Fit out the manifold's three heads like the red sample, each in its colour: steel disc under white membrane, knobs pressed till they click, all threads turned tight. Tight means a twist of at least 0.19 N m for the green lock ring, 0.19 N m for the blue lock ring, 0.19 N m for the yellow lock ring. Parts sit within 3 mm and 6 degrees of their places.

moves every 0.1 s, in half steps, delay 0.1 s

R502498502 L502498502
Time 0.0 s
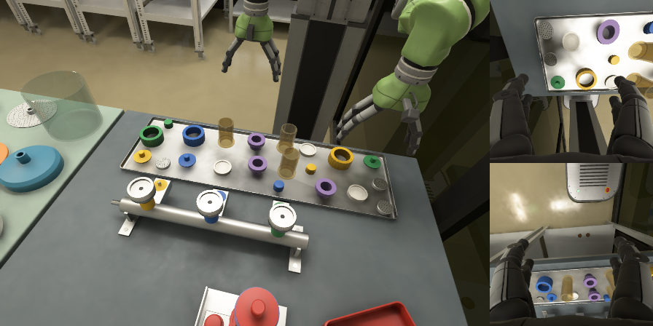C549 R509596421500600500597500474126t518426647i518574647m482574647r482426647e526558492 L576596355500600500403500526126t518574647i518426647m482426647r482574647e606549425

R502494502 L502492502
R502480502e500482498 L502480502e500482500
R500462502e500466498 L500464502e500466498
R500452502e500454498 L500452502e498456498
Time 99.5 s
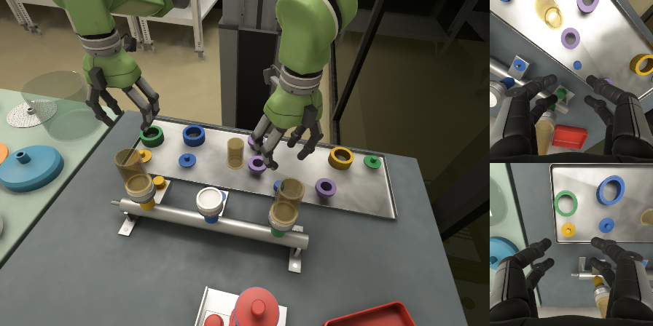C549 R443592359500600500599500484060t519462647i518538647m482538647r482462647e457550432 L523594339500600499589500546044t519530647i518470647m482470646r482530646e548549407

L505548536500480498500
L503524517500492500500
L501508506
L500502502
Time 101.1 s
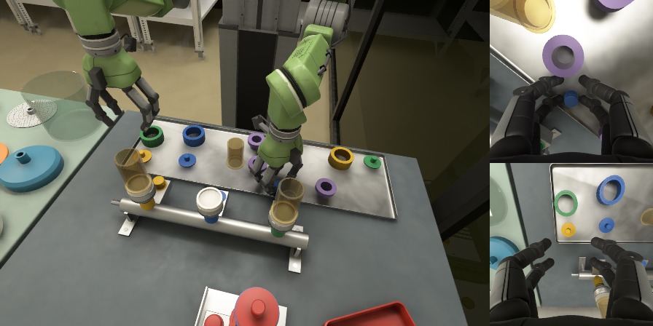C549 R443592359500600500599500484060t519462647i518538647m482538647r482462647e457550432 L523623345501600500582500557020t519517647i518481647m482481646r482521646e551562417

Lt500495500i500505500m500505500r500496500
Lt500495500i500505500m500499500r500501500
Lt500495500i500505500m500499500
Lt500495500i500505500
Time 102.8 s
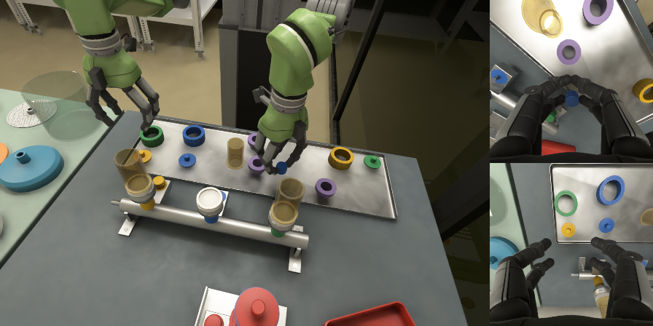C549 R443592360500600500599500484060t519462647i518538647m482538647r482462647e457550432 L519602343500600499587500550000t519505647i518493647m482483647r482520647e547555411

L404486460500560500500i500505497
L400508459500562500500t500497498
L410520461500556500500
L434528474500542502500i500505498
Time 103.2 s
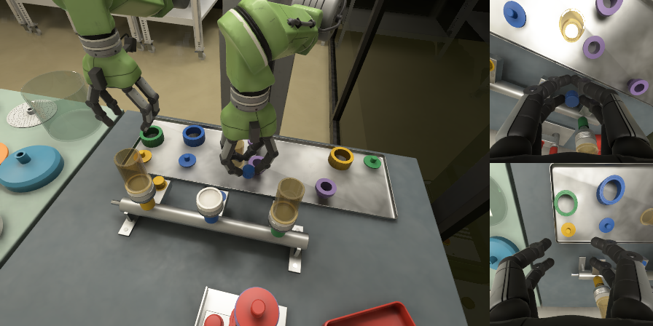C549 R443592359500600500599500484060t519462647i518538647m482538647r482462647e457550432 L502599335501600500599499516000t519505646i518493646m482483647r482520647e539551402

L458530485497528504500t500497499
L483526494
L496518499500504502500
hold
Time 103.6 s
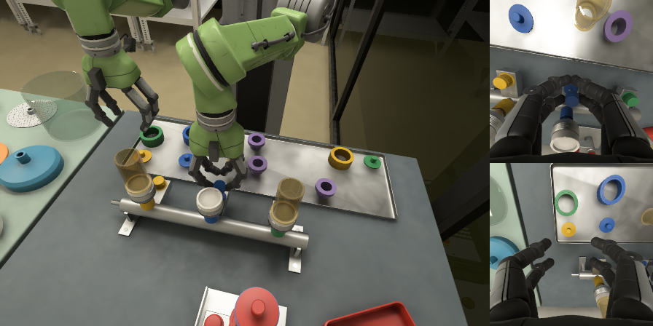C549 R443592359500600500599500484060t519462647i518538647m482538647r482462647e457550433 L492605331501600499600499494000t519505646i518493646m482483647r482520647e533550396

L502502500
hold
Li500504498
Lt500498498
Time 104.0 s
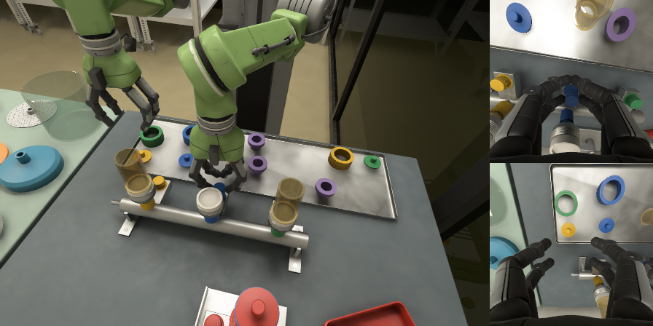C549 R443592359500600500599500484060t519462647i518538647m482538647r482462647e457550432 L492607331500600500600500494000t519505646i518493646m482483647r482520647e533550396

hold
L500500502
L498506502
L500514502t500497499
L502518502
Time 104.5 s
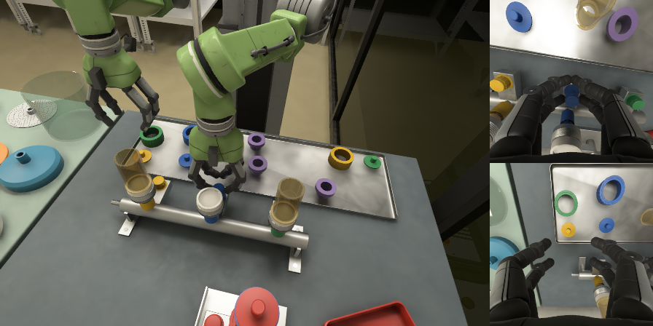C549 R443592359500600500599500484060t519462647i518538647m482538647r482462647e457550432 L491608331500600500600500494000t519506646i518493646m482483647r482520647e533550396

L502516502
L502512502
hold
Lt500498499
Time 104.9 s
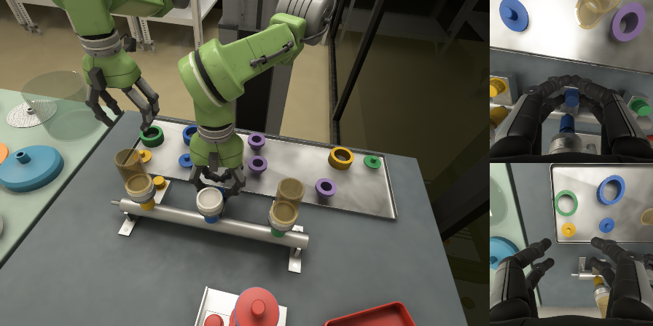C549 R443592359500600500599500484060t519462647i518538647m482538647r482462647e457550432 L491611331500600500600500494000t519506646i518493646m482483647r482520646e533551396

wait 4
L502498502t500502500i500499500m500502499r500497499
Lt500511501i500490501m500497500r500501500
L502498502498502500500t500519501i500482501m500493500r500504500
Lt500517500i500482501m500493500r500504500
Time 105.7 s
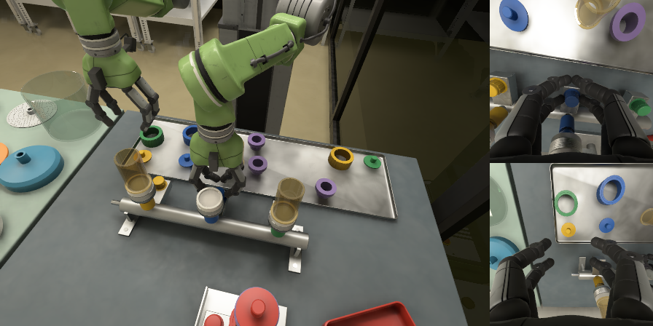C549 R443592359500600500599500484060t519462647i518538647m482538647r482462647e457550432 L491611331500600500600500494002t519509646i518491646m482482647r482520646e533551396

L502496502500500500500t500510500i500488500r500504500
L502490502i500495500r500502500
L502482502
L502474500
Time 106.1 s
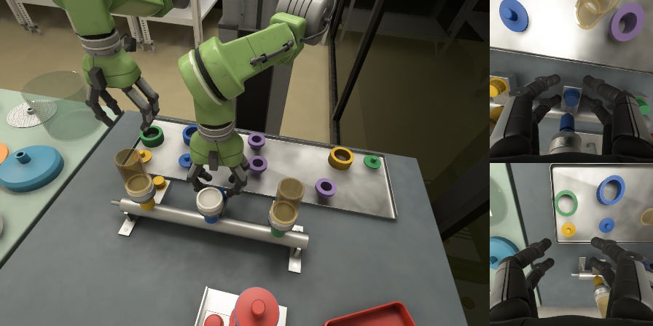C549 R443592359500600500599500484060t519462647i518538647m482538647r482462647e457550432 L491610331500600499600500494035t519526647i518474647m482475647r482524647e533551397

L504474501500498500500
L504482501t500499500i500501500
hold
L502498500
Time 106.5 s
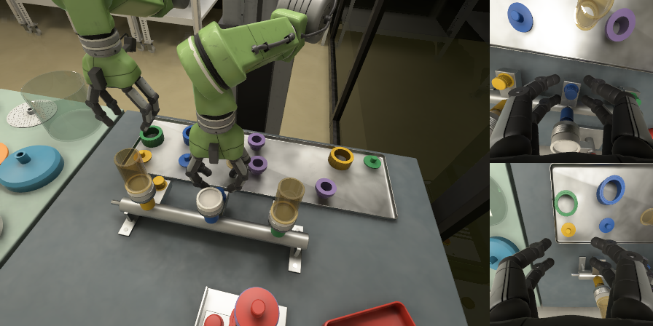C549 R443592359500600500599500484060t519462647i518538647m482538647r482462647e457550432 L492606331500600499600500495035t519526647i518475647m482475647r482525647e533550396

hold
hold
hold
Lt500495500i500505500m500505500r500495500
hold
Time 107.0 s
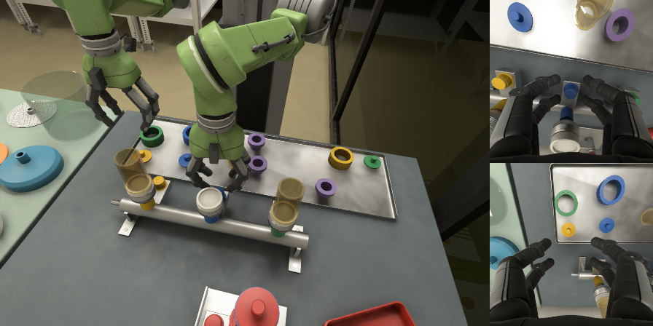C549 R443592359500600500599500484060t519462647i518538647m482538647r482462647e457550432 L492606331500600500600500495034t519525647i518475647m482475647r482525647e533550396

Lt500495500i500505500m500505500r500495500
Lt500495500i500505500m500505500r500495500
Lt500495500i500505500m500505500r500495500
L502500502t500495500i500505500m500505500r500495500
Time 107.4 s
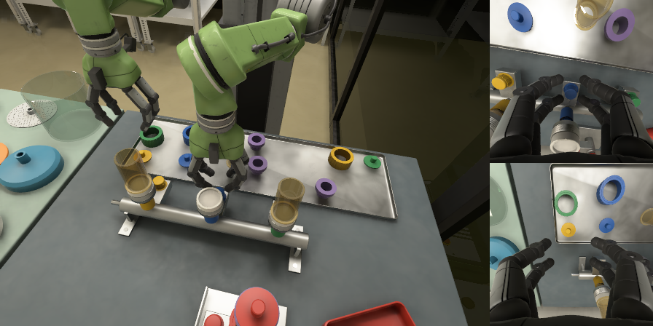C549 R443592359500600500599500484060t519462647i518538647m482538647r482462647e457550432 L492606331500600500600500495022t519519647i518481647m482481647r482519647e533550396

Lt500495500i500505500m500505500r500495500
Lt500495500i500505500m500505500r500495500
Lt500495500i500505500m500505500r500495500
L502500502t500495500i500506500m500505500r500495500
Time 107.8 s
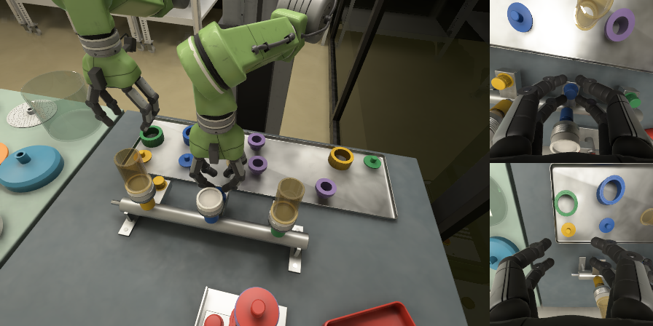C549 R443592359500600500599500484060t519462647i518538647m482538647r482462647e457550432 L492606331500600500600500495010t519512647i518486647m482486647r482513647e533550396

L502506500t500495500i500506500m500505500r500495500
L502514500t500495500i500506500m500505500r500495500
L502522502i500505500m500505500r500495500
L503530505t500497499i500505498m500504499r500496499
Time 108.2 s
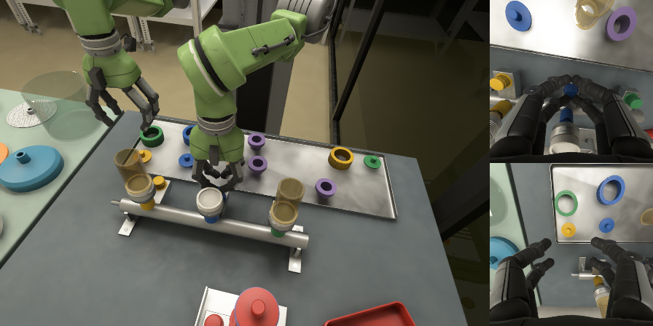C549 R443592359500600500599500484060t519462647i518538647m482538647r482462647e457550432 L492607330500600499600500495000t519507647i518492647m482492646r482508646e533550396

L503540505t500496498i500507497m500505498r500494498
L503550505t500495498m500505498
L503548505m500505499
L505544505
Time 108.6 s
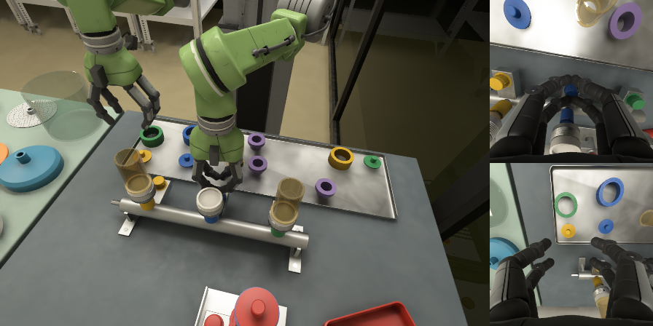C549 R443591361500600500599500484060t519462647i518538647m482538647r482462647e457550432 L491608330499600496600500495000t519506647i518494647m482494645r482508645e533550396

L505528505t500496498
L505510505
L505496505
L503486505t500497498r500494499
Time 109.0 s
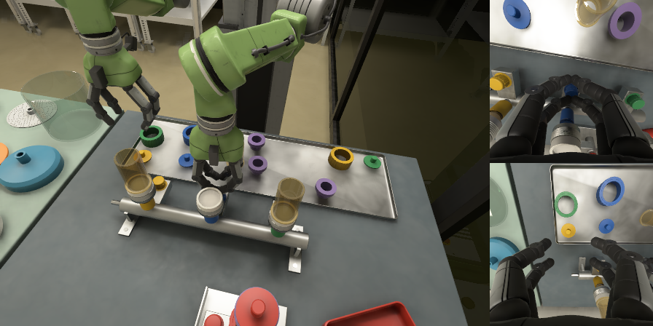C549 R443592360500600500599500484060t519462647i518538647m482538647r482462647e457550432 L491607330500600497600500495000t519506647i518494647m482494645r482507645e533551396

L503486505
L503488507i500505497
hold
hold
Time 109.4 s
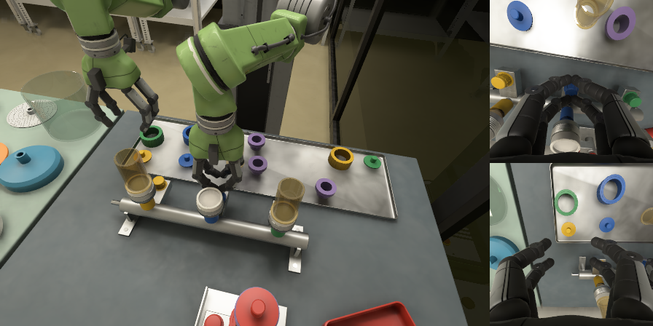C549 R443592359500600500599500484060t519462647i518538647m482538647r482462647e457550432 L492606331500600499600500495000t519506646i518494647m482494646r482506646e533550396

L502480502t500497499m500504498e497506495
L503464507t500504499i500498499m500498499r500502499
L507464524500502500500t500515500i500486500m500487500r500513500
L513476544500504500500t500522500i500478500m500479500r500521500
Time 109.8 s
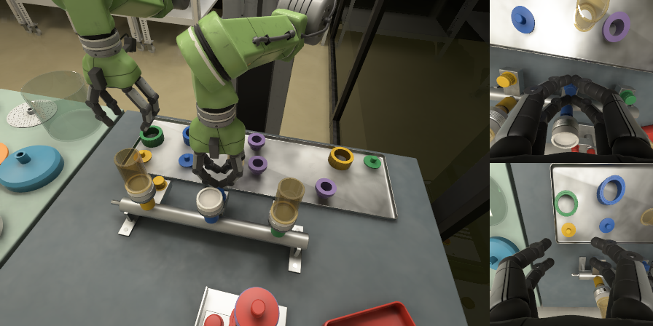C549 R443592359500600501599500484060t519462647i518538647m482538647r482462647e457550432 L492602331500600499600500495000t519507646i518493646m482493646r482507646e533551396

L519490567500508500500i500480501r500519501
L522498580500510500500
L523506584502510498500i500495500
L524510583502510498500
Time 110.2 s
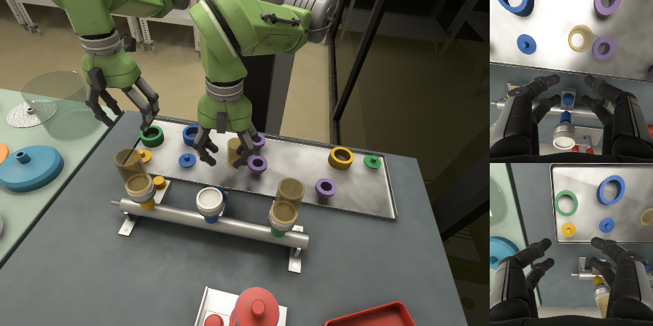C549 R443592359500600500599500484060t519462647i518538647m482538647r482462647e457550432 L495599343500600499599500490039t519528646i518473647m482474646r482526647e538554406

L518514569502508500500t500499500i500501500
L515516554500506500500i500501500
L510514533
L505512517502502498500
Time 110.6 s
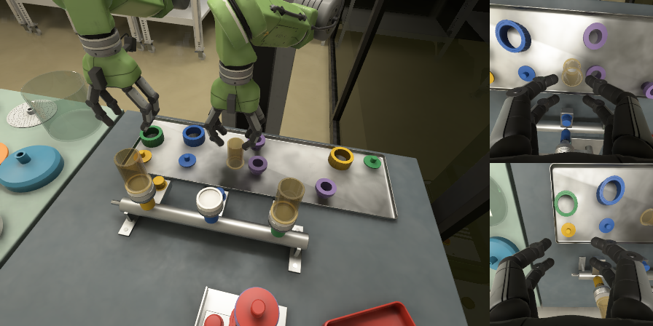C549 R443592359500600500599500484060t519462647i518538647m482538647r482462647e457550432 L499601358500600499599500484040t519528646i518472647m482473646r482527647e545558418

hold
L502502502
hold
hold
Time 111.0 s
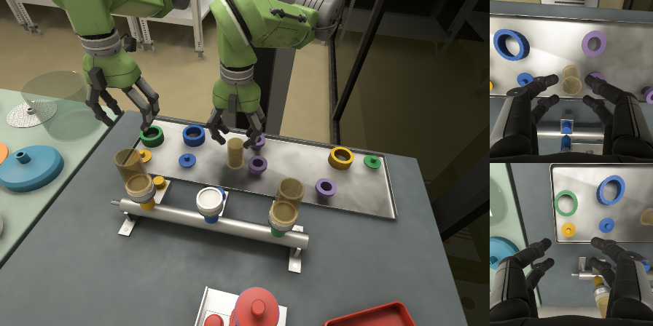C549 R443592359500600500599500484060t519462647i518538647m482538647r482462647e457550432 L499603360500600500599500483039t519528646i518472647m482472646r482527647e545558419

Rt500497500i500502500m500503500r500497500 L500530500t500498500i500503500m500502500r500497500
Ri500503500 L500560500t500496500i500505500m500504500r500495500
L500560502t500496500i500505500r500495500
L500538502498500502500t500496500i500505500m500504500r500495500
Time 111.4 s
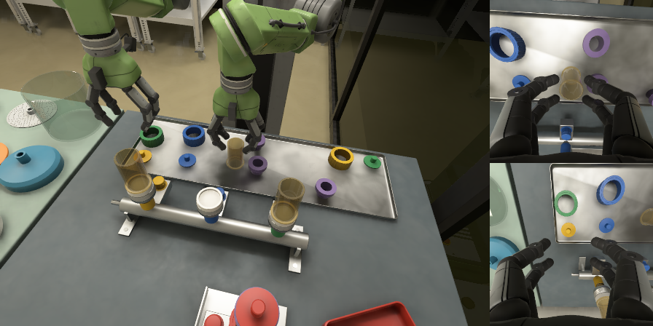C549 R443592360500600500599500484063t519460647i518539647m482540647r482461647e457550432 L499609360501600500599499483036t519526646i518474647m482474646r482525647e546560419

L502518502t500496500i500505500m500504500r500495500
Lt500496500i500505500m500504500r500495500
Lt500496500i500505500m500504500r500495500
Lt500496500i500501500m500504500r500499500
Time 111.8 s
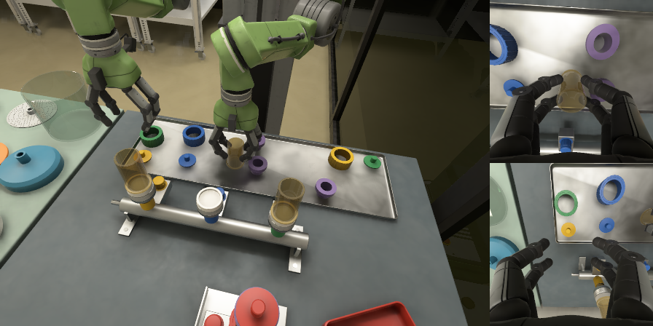C549 R443592359500600500599500484065t519459647i518541647m482541647r482460647e457550432 L499615359500600499599500483025t519521646i518480647m482479646r482520647e546562420

Lt500496500m500504500
L502496502t500499500i500503499m500501500r500497499
L502482502t500496499i500510497m500507498r500490497
L500462498t500492496i500517494m500513495r500484494
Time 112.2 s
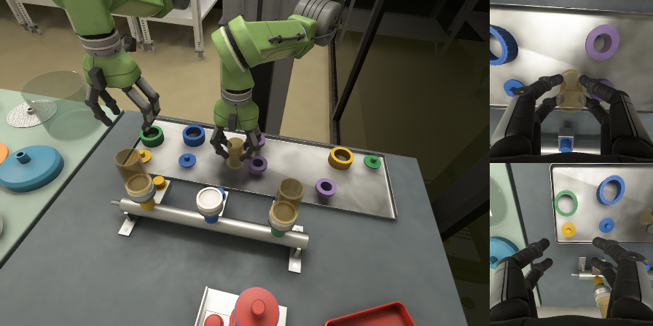C549 R443592359500600500599500484066t519459647i518541647m482541647r482460647e457550432 L500614360500600499599500483022t519519647i518480647m482481647r482519647e546562420

L498444489t500489495i500519493m500516493r500482493
R503500505 L495432474i500517493m500515494
R509504508500494500500 L488426449
R520508514500488500500 L483422425i500516494
